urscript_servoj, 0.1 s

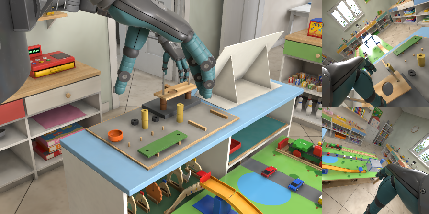R joints 36 124 -13 133 109 -58 34, 388 -361 485, 0 0 -100, 100 0 0, 96, tips 15 -12 123, 21 106 124, 4 106 125, -13 107 122. L joints 49 81 -65 83 119 -52 -65, 505 505 161, 2 3 -100, -65 76 1, 84, tips 15 3 124, 24 -97 125, 7 -97 125, -10 -41 66. Torso joints 487. Base. Camera 351 -829 682, 7 89 -44, 100 -7 1
servoj([0.6236, 2.1587, -0.2210, 2.3150, 1.8952, -1.0168, 0.5902]) # right
rq_move(0) # right
set_thumb([0.015, -0.012, 0.123]) # right
set_index([0.021, 0.106, 0.124]) # right
set_middle([0.004, 0.106, 0.125]) # right
set_ring([-0.013, 0.107, 0.122]) # right
servoj([0.8522, 1.4114, -1.1314, 1.4438, 2.0760, -0.9048, -1.1337]) # left
rq_move(31) # left
set_thumb([0.015, 0.003, 0.124]) # left
set_index([0.024, -0.097, 0.125]) # left
set_middle([0.007, -0.097, 0.125]) # left
set_ring([-0.010, -0.041, 0.066]) # left
set_torso([0.487])
set_base([0.000, 0.000, 0.0000])

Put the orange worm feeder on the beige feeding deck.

servoj([0.6267, 2.1595, -0.2234, 2.3154, 1.8961, -1.0180, 0.5883]) # right
servoj([0.8563, 1.4685, -1.1092, 1.5369, 2.0954, -0.9479, -1.1430]) # left
set_index([0.024, -0.096, 0.125]) # left
set_ring([-0.010, -0.041, 0.065]) # left
